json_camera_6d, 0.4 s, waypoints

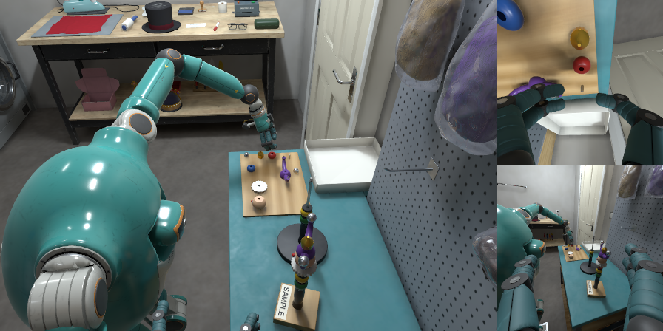R -65 231 534, 26 -57 78, 96 6 -28, 126, tips 0 -75 146, 12 74 147, -12 74 147. L 102 -86 1407, 43 74 52, 19 -64 75, 41, tips 0 30 130, 12 -28 130, -12 -28 131. Base. Camera 934, -1 -76 -65
{"right": {"position": [-0.065, 0.231, 0.534], "rotation": [-0.117, -0.817, -0.565, 0.958, 0.058, -0.281], "gripper": 0.126, "thumb": [0.000, -0.075, 0.146], "index": [0.012, 0.074, 0.147], "middle": [-0.012, 0.074, 0.147]}, "left": {"position": [0.102, -0.086, 1.407], "rotation": [-0.883, 0.225, 0.412, 0.186, -0.639, 0.747], "gripper": 0.041, "thumb": [0.000, 0.030, 0.130], "index": [0.012, -0.028, 0.130], "middle": [-0.012, -0.028, 0.131]}, "base": [0.000, 0.000, 0.000]}

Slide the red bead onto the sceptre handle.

{"right": {"position": [-0.065, 0.232, 0.534], "rotation": [-0.117, -0.817, -0.565, 0.958, 0.057, -0.281], "gripper": 0.126, "thumb": [0.000, -0.075, 0.146], "index": [0.012, 0.074, 0.147], "middle": [-0.012, 0.074, 0.147]}, "left": {"position": [0.100, -0.051, 1.440], "rotation": [-0.883, 0.224, 0.412, 0.185, -0.642, 0.745], "gripper": 0.041, "thumb": [0.000, 0.030, 0.130], "index": [0.012, -0.029, 0.130], "middle": [-0.012, -0.028, 0.130]}, "base": [0.000, 0.000, 0.000]}
